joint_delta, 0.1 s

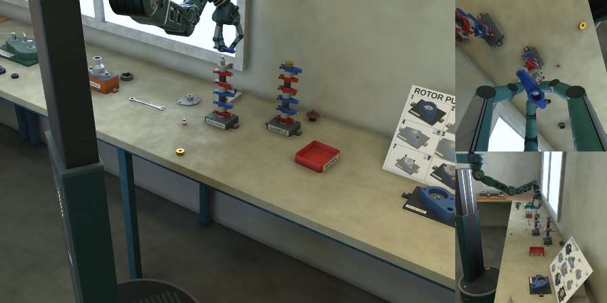R joints -48 56 54 -40 -99 -111, 515 378 312, 0 0 -100, -85 53 0, 30, tips 0 -22 151, 21 12 151, -20 12 151. Torso joints 813. Base. Camera -299 -1302 1037, 38 76 -53, 90 -43 2

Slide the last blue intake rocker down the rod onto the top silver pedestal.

R502475511500511507485t501500500i485496494m511500497 B500500500
